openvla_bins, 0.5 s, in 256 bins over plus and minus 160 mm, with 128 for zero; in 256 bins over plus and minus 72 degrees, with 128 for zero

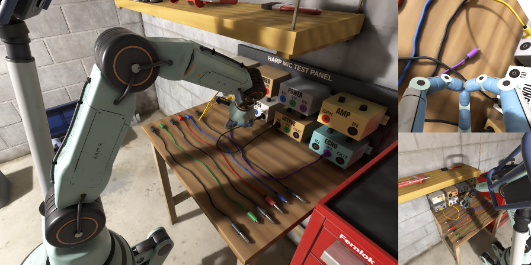R 146 -35 845, 0 38 92, 81 -54 22, 4, tips 0 -11 132, 8 5 132, -8 5 132. Base. Camera 535, -6 -80 -60

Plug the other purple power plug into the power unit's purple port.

111 121 167 128 128 128 39 128 121 129 138 133 130 119 134 130 128 128 128
